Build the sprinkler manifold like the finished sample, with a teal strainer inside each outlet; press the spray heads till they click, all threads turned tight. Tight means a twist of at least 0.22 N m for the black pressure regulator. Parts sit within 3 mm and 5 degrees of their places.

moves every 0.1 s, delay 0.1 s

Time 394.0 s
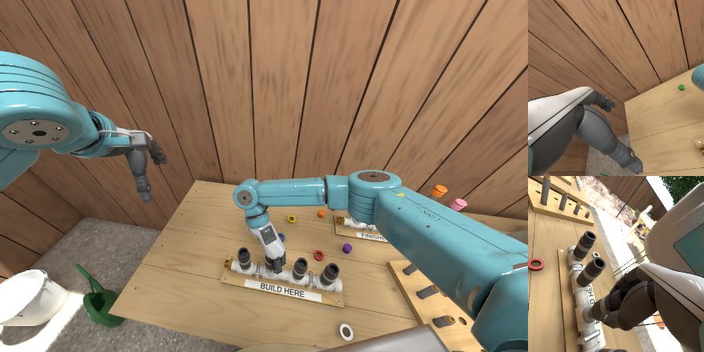C544 R506637303500600500548500413032t515522624i521569625m504569625e555572307 L439567318499600500516500401096t515512623i521394624m504394625e384554269

hold
hold
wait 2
R500504501
R500509501499500499500
R500511500t500513498i500491498m501495499
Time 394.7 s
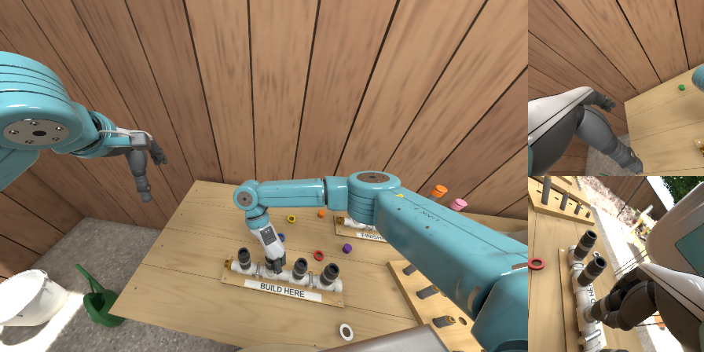C544 R506639303500600500549500413032t515522624i521569625m504569625e555572306 L439567318499600500516500401096t515512623i521394624m504394625e384554269

R500511500
R500510500
R500509500
R500507500
R500505500500502500500
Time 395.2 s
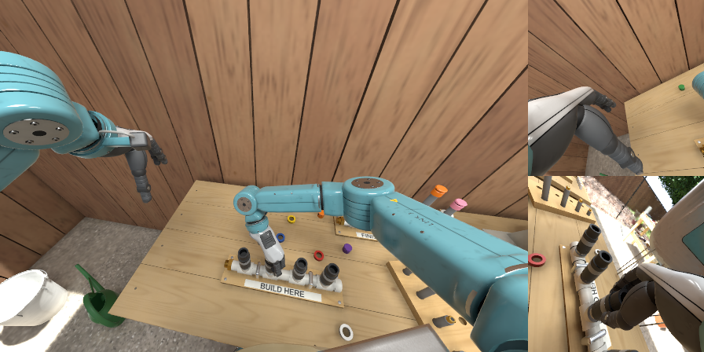C544 R506644303501600500549499413032t514521625i521568625m505569625e553575305 L439567318499600500516500401096t515512623i521394624m504394625e384554269

R500503501500508500500
R500502500500516500500
R499502500500527500500
R499502500500537500500
R499502500500545500500e536505495
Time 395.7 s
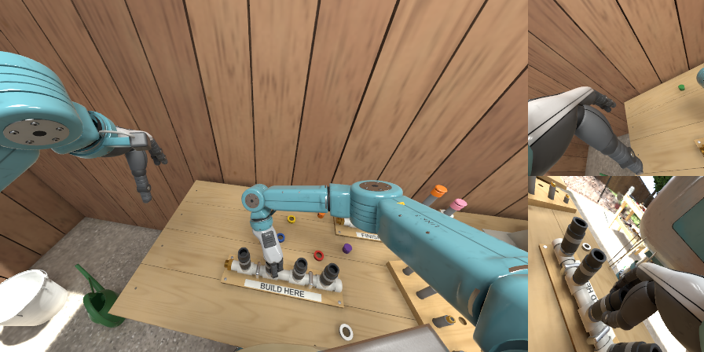C544 R506645303501600499521499402032t514522624i522569625m505570626e557577304 L439567318499600500516500401096t515512623i521394624m504394625e384554269

R499502500501549500500
R499502500500551501500t502513497m500494498
R499502500500552501500
R499502500500552500500e544503483
R499502500500551500500
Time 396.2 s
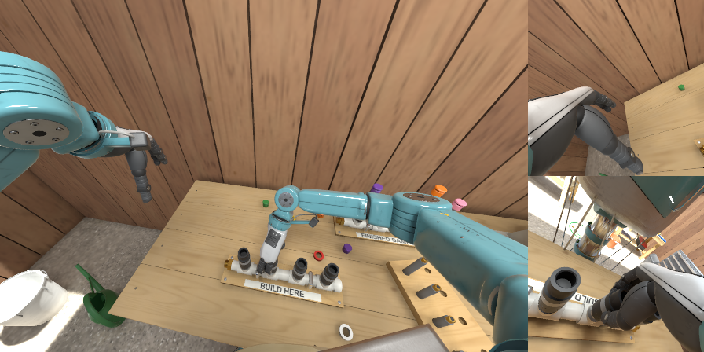C544 R505645303500600500436500423032t515522624i522568625m504569625e579580299 L439567318499600500516500401096t515512623i521394624m504394625e384554269

R499502501500550501500
R499502501500548501500
R499502501500545501500
R499502501500543501500
R499502500500545500500
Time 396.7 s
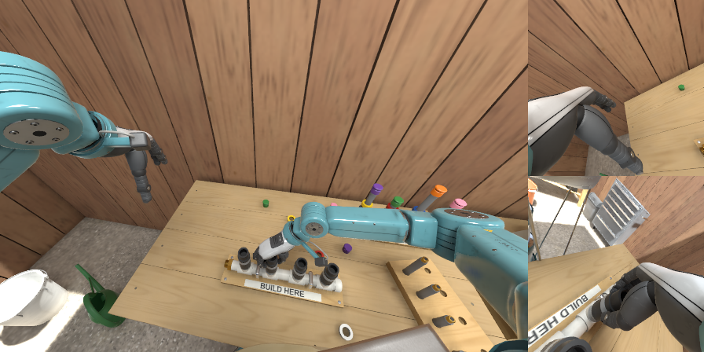C544 R505645303500600500400500498032t515521624i522568625m504569625e596581289 L439567318499600500516500401096t515512623i521394624m504394625e384554269

R499502500500547500500
R499502501501549501500t503514497
R499502502501550501500
R500502502501543501500
R500501501500533500500
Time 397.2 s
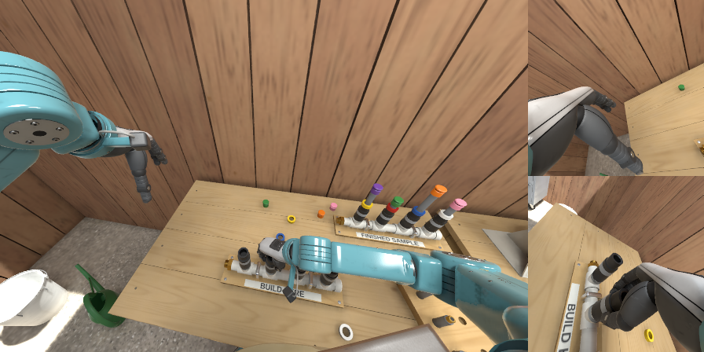C544 R504645303499600500433499574032t514521624i521567625m504568625e595597274 L439567318499600500516500401096t515512623i521394624m504394625e384554269

R500501501500519500500
hold
hold
R500502500500499499500t503511499i499495499m500497500
R500502499500496499500t501504500i500498500m500499500
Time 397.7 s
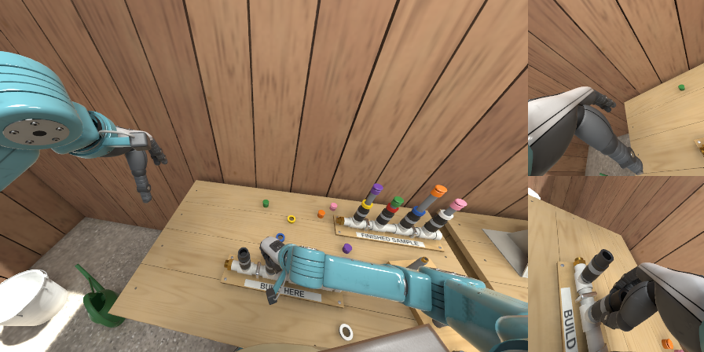C544 R504645303499600501451499587032t515521624i521567625m504568625e589603269 L439567318499600500516500401096t515512623i521394624m504394625e384554269

R501502499499490499500t500499500i500501500m500501500
R501502499499483500500t500499500i500501500
R501502499500473500500t499498500i500501500m500502500
R501501499500464500500t499498500i500502500m500502500
R501500500499457500500t499496500i500504500m500504500
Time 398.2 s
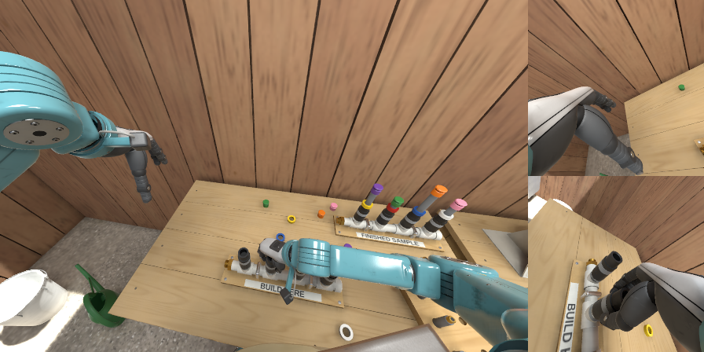C544 R505646303501600501426500567037t515519624i521570626m504571626e594598273 L439567318499600500516500401096t515512623i521394624m504394625e384554269

R501499500499454500500t500498500
R501499501500455500500i500503500m500503500
R501499501500457501500t500501500i500503500m500503500
R501499501499457500500
R500499501499456500500t501501500
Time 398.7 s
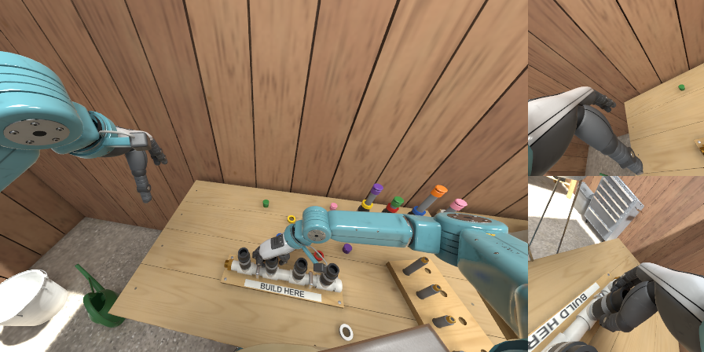C544 R505646303501600501400501492044t515517624i521575626m504576626e597583287 L439567318499600500516500401096t515512623i521394624m504394625e384554269

R500499500499453500500
R500499500499451500500
R500499500500449500500
R500500500500448500500
R500500500500449500500
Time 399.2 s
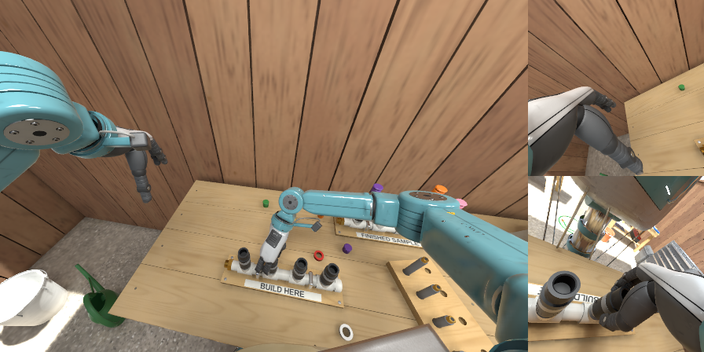C544 R506645303500600501443501418044t515517624i521576626m504576626e582579299 L439567318499600500516500401096t515512623i521394624m504394625e384554269

R500500501500451500500e455493513
R500499501500458499500
R499499501500468499500
R500500500500483500500
R500501500500494500500
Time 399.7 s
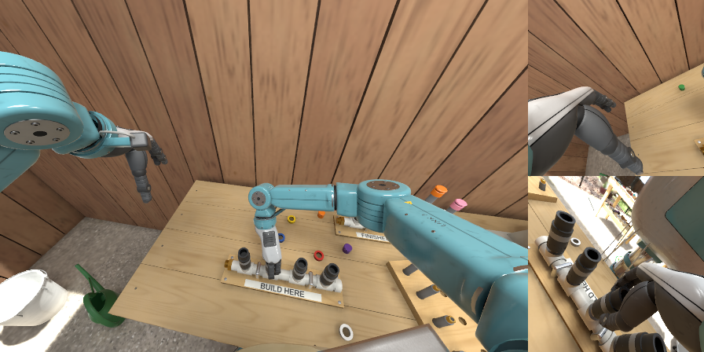C544 R505645303500600500514500401044t515517624i521576626m504576626e561576305 L439567318499600500516500401096t515512623i521394624m504394625e384554269

hold
hold
R501500499501502500500t500503500i500497500m500497500
R501499499501503500500t500505500i500495500m500494500
R501500499t500505500i500495500
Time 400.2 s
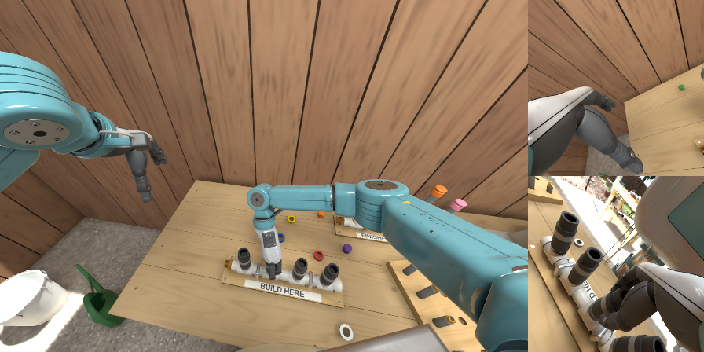C544 R506645303500600501514500401041t515519624i521574626m504575626e561576305 L439567318499600500516500401096t515512623i521394624m504394625e384554269

R500500499500504500500t500505500i500494500m500494500
R500500500500512500500t500499500i500494500m500494500
R500500500500521500500t500502499i500498499m500499499
R500501500500536500500t501508499i499496499m500499499e531503495
R500501500500549501500t501514497i499494498m500497498
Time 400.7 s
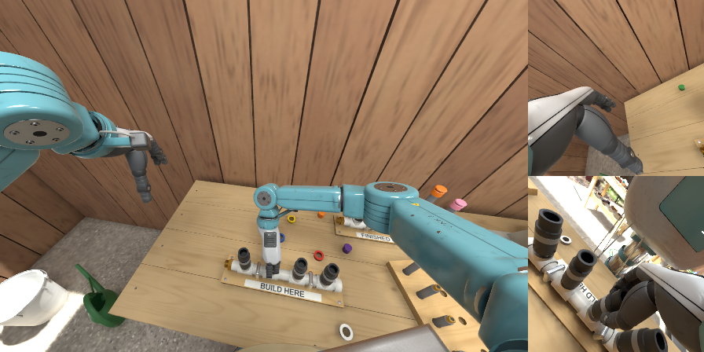C544 R506645303501600501490501400034t515521624i522569625m504570626e565577304 L439567318499600500516500401096t515512623i521394624m504394625e384554269

R500500499500555501500t501514497i499492498
R500500499500556501500i500491498m500495498
R499500499500555500500e543499481
R499500500500553500500t502513498
R499500500500550501500
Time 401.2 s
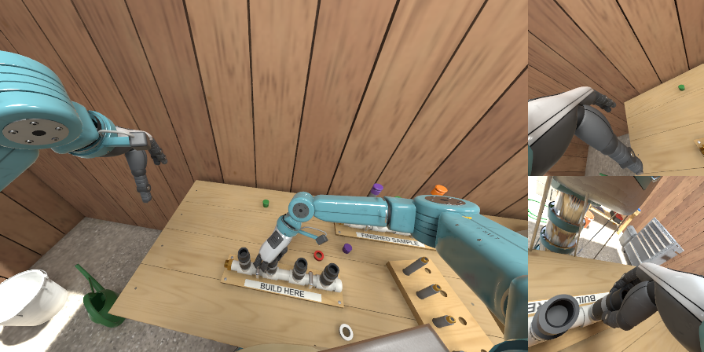C544 R506645302501600501411501454032t514523624i522569625m504570625e588579296 L439567318499600500516500401096t515512623i521394624m504394625e384554269

R499500499500548501500
R499500499500548501500e515528468
R499500499500550500500
R499500500500553500500
R499500501501555501500t504513497m500494499
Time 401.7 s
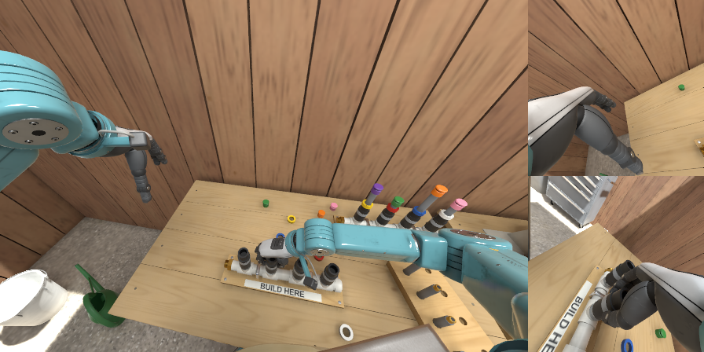C544 R505645302501600500409501542032t514523624i522569625m504570625e598588281 L439567318499600500516500401096t515512623i521394624m504394625e384554269

R500500501501547501500
R500500500500535500500
R500500500500520499500
hold
hold
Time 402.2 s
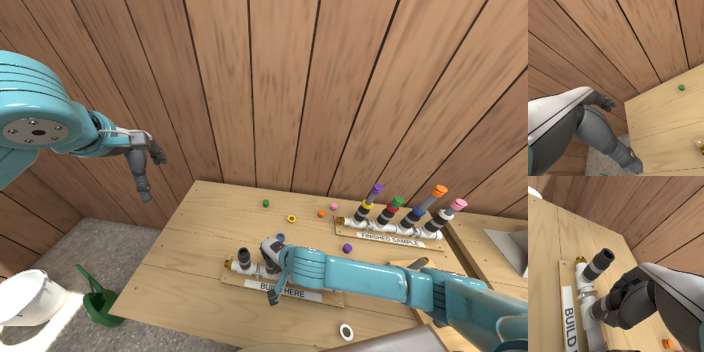C544 R505645303500600500451500587032t516523624i522569625m504570626e590603269 L439567318499600500516500401096t515512623i521394624m504394625e384553269

R500500499500499500500t502510498i499493498m501496499
R500500499500496500500t501504499i499497499m500498499
R500500499500490500500t500499500i500501500m500501500
R500500499500483500500
R500500499500473500500t500498500i501501500m500502500
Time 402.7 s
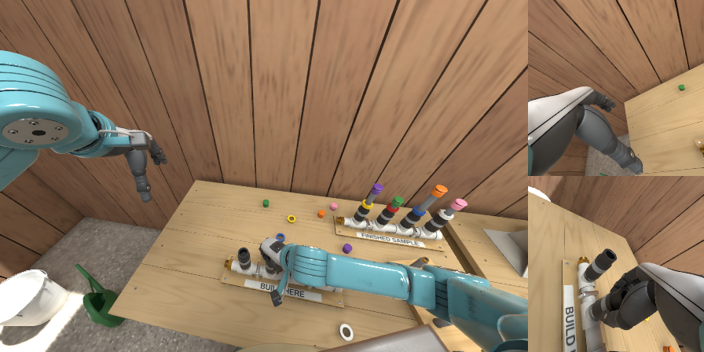C544 R505645303500600501443499582034t516522624i522571625m504571626e591602270 L439567318499600500516500401096t515512623i521394624m504394625e384554269

R500500499500464499500t500498500i500502500m500502500
R501500500499456499500t500495500i500505500m500505500
R502500500499450500500t499496500
R502499501499451501500t499498500i499503500
R501499502499454500500
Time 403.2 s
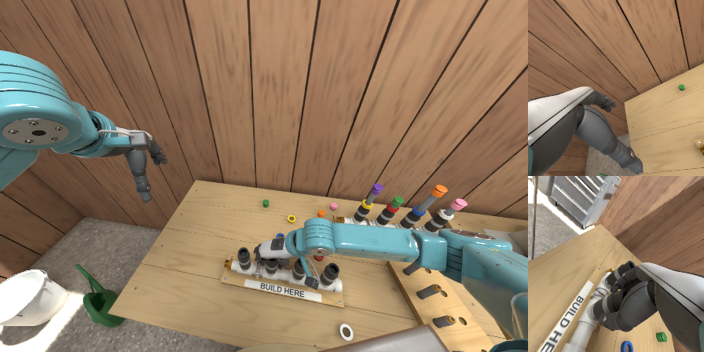C544 R505645302501600501402501520044t516517624i522576626m504576626e598588282 L439567318499600500516500401096t515512623i521394624m504394625e384554269

R501500501500454500500
R500500501500452500500
R500499501499448500500
R500499500499446500500
R500499500499445500500
